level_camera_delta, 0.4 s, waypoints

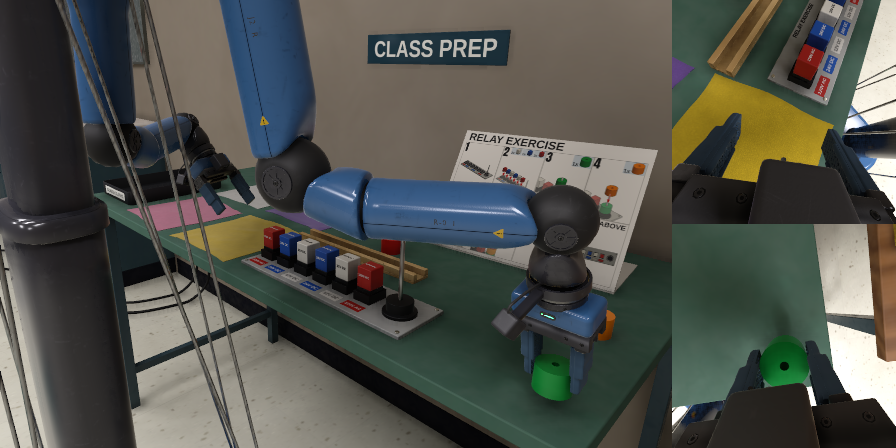R 284 379 553, 19 97 18, 69 0 -72, 49. L -242 330 1155, 58 74 -34, -51 0 -86, 94. Base. Camera 436, 0 31 95, 100 -1 0

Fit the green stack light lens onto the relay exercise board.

R485432641501510499498 L500500500 B500500500
